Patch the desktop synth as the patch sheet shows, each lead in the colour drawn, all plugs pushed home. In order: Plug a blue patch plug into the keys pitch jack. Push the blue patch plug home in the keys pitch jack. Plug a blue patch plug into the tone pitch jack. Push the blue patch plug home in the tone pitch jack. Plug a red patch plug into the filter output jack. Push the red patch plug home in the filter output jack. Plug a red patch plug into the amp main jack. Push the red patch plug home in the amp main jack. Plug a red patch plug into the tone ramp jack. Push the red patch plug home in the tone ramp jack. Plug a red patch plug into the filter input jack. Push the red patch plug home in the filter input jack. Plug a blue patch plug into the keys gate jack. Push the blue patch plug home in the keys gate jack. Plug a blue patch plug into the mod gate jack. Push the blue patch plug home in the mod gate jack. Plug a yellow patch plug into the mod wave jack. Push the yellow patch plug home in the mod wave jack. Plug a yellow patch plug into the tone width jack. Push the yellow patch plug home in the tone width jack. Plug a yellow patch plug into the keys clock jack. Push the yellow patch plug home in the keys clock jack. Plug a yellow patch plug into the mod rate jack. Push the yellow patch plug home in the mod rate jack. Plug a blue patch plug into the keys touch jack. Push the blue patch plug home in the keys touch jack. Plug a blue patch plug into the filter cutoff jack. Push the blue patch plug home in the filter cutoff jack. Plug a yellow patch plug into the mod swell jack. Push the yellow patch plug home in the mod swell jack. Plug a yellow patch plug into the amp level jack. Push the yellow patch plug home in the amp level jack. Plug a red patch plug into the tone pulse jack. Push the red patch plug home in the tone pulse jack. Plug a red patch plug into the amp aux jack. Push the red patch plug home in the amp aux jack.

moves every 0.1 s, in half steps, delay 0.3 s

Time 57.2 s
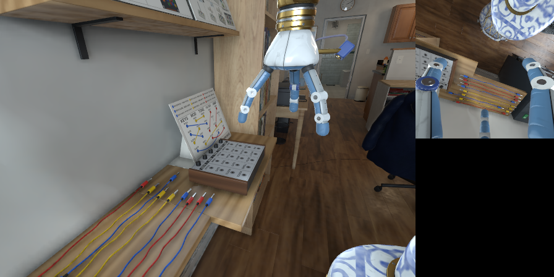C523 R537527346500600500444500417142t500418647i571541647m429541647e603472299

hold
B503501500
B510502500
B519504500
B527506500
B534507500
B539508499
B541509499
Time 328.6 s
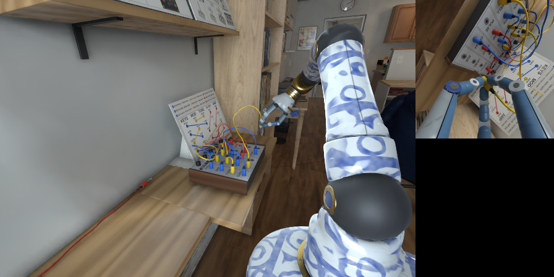C523 R553570457435576511427435521010t500490646i513506646m486506646e572496375

R494532502
R497516500
hold
hold
R500500500
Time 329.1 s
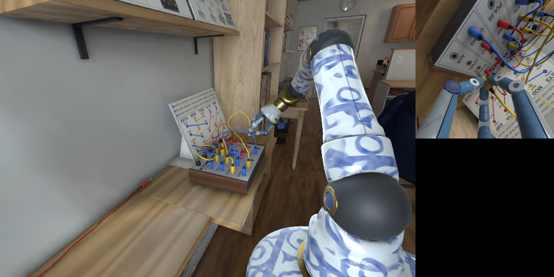C523 R546581459435575513427434517010t500490646i513506646m486506646e571499378

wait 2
R500508500
R502518499500500497500
R502524499
R500524500500500497500
R500522500
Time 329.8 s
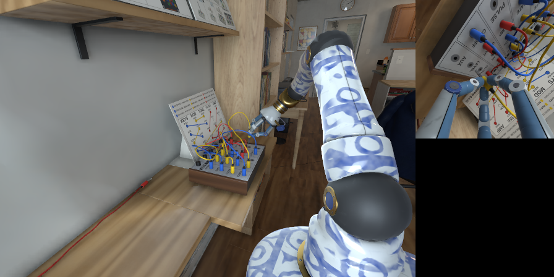C523 R546583458435575513427434518010t500490646i513506646m486506646e571500378

R500520500
R500516500
R500514500
R500508500
R500504500
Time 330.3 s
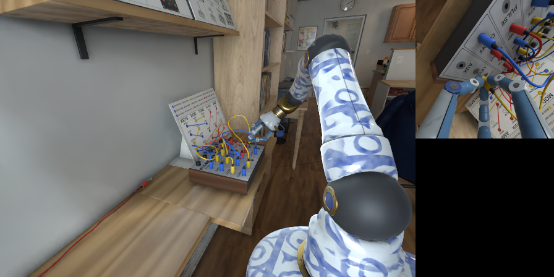C523 R546589458436576513426435517010t500490646i513506646m486506646e571501380

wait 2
Rt500499500i497500499m503499499
Rt500495500i500502500m500501499
Rt500491501i504503501m497502500
Rt500491501i504504501m497503500
Rt500495501i504503501m497503501
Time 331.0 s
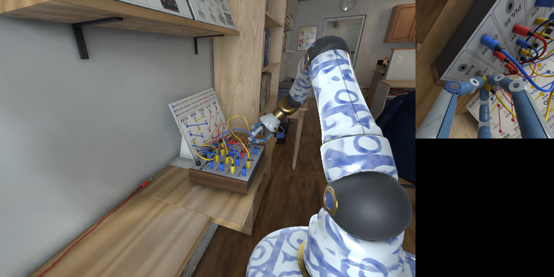C523 R546590458436576514426435517011t500489645i513506646m486507646e571502380

Rm498501500
R497498500498500491500m499500500
R494496502494500477500e456490496
R488494501490500462500
R487494503490500452500
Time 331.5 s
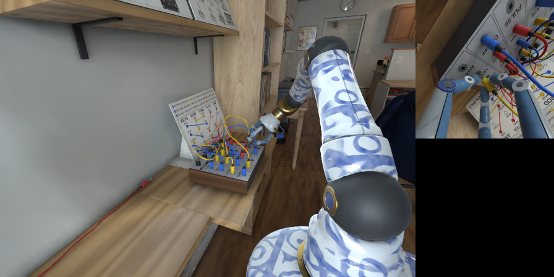C523 R546590458438578513424437518023t500480647i517510647m483510646e570502380

R487492503489500447500
R488492504488502446500
R488494504489502447500
R488494504490500455500
R491496502494500467500t500505500i495497499m504498500
